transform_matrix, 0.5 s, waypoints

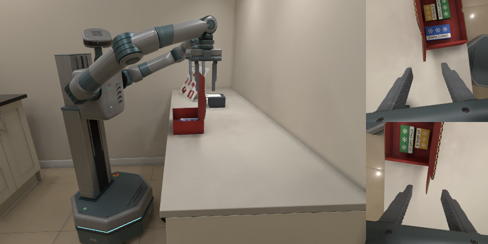R 712 -215 1091, 1 -9 -100, 96 27 -1, 60. L 623 99 1089, 6 -27 -96, -96 -27 1, 61. Base. Camera 829 -1157 1274, -22 92 -34, 97 22 -2
right matrix: -0.273 0.962 0.013 0.712 0.958 0.273 -0.087 -0.215 -0.087 -0.011 -0.996 1.091; gripper: 0.060
left matrix: 0.263 -0.963 0.064 0.623 -0.924 -0.271 -0.270 0.099 0.277 0.012 -0.961 1.089; gripper: 0.061
base: 0.000 0.000 0.000

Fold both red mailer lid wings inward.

right matrix: -0.288 0.957 0.025 0.715 0.954 0.289 -0.082 -0.222 -0.085 0.000 -0.996 1.021; gripper: 0.030
left matrix: 0.276 -0.958 0.078 0.625 -0.921 -0.287 -0.263 0.078 0.275 0.000 -0.962 1.021; gripper: 0.030
